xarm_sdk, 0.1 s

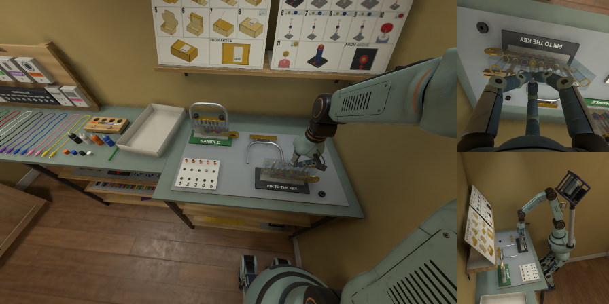R 392 -14 172, 1 0 -100, 37 93 0, 7, tips 0 -12 146, 9 5 146, -10 6 146. Base. Camera 46 217 665, 60 6 -80, 10 -100 0
arm.set_servo_cartesian([391.6, -14.4, 172.1, -180.0, 0.6, 158.5])
arm.set_gripper_position(39)
arm.move_thumb(0.0, -11.6, 145.6)
arm.move_index(9.1, 5.2, 145.6)
arm.move_middle(-10.3, 5.6, 145.6)
base.move(0.0, 0.0, 0.0)

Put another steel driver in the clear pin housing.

arm.set_servo_cartesian([391.6, -14.4, 170.0, -180.0, 0.6, 158.5])
arm.set_gripper_position(0)
arm.move_thumb(0.0, -1.8, 140.4)
arm.move_index(-4.5, -2.1, 137.6)
arm.move_middle(2.0, -2.9, 137.6)
base.move(0.0, 0.1, 0.0)
